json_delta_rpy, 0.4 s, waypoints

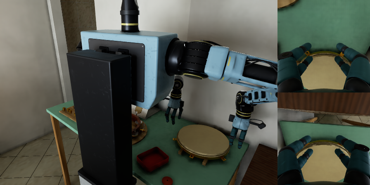R 398 -372 99, -1 -1 -100, -100 3 1, 56, tips 19 -36 131, 19 36 131, -19 36 131, -19 -36 131. L 405 -35 101, -1 2 -100, 100 -3 -1, 56, tips 19 36 131, 19 -36 131, -19 -36 131, -19 36 131. Base. Camera -471 -414 651, 75 54 -38, 58 -81 0

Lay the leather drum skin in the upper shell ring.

{"right": {"position": {"x": 3.8, "y": -11.6, "z": -10.3}, "rotation": {"roll": -0.5, "pitch": -0.1, "yaw": 0.2}, "thumb": {"thumb_x": 0.0, "thumb_y": -0.2, "thumb_z": 0.0}, "index": {"index_x": 0.0, "index_y": 0.0, "index_z": -0.1}, "middle": {"middle_x": 0.0, "middle_y": -0.4, "middle_z": -0.2}, "ring": {"ring_x": 0.0, "ring_y": 0.4, "ring_z": 0.1}}, "left": {"position": {"x": 4.6, "y": -9.5, "z": -10.8}, "rotation": {"roll": -0.5, "pitch": -0.6, "yaw": 0.2}, "thumb": {"thumb_x": -0.5, "thumb_y": 0.6, "thumb_z": 0.0}, "index": {"index_x": 0.0, "index_y": 0.0, "index_z": 0.1}, "middle": {"middle_x": 0.0, "middle_y": 0.3, "middle_z": 0.0}, "ring": {"ring_x": 0.0, "ring_y": -0.2, "ring_z": 0.2}}}
